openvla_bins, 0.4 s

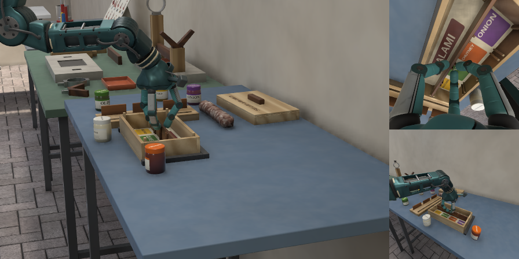R -90 -15 1621, 4 95 29, -96 12 -26, 14, tips 0 -20 152, 11 6 150, -11 6 150. Base. Camera 491, -2 -96 -28

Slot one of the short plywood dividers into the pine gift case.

134 90 170 126 104 122 46 128 128 129 130 129 129 126 129 130 128 128 128
